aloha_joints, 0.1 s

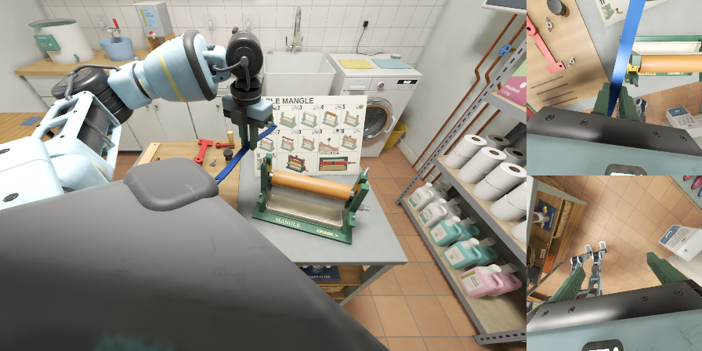R joints 14 116 21 131 121 -85 46, 307 -344 328, -1 0 -100, 0 -100 0, 110. L joints 106 73 -75 114 -84 103 56, 404 384 257, -1 0 -100, 24 -97 0, 17. Torso joints 474. Base. Head 45 46. Camera 125 57 575, 50 49 -72, 70 -71 0
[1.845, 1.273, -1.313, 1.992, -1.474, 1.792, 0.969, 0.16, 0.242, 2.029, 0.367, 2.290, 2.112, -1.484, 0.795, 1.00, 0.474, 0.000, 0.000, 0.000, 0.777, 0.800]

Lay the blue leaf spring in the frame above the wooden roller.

[1.858, 1.170, -1.291, 1.949, -1.468, 1.827, 0.767, 0.08, 0.245, 2.027, 0.367, 2.291, 2.113, -1.486, 0.795, 1.00, 0.474, 0.000, 0.000, 0.000, 0.775, 0.800]
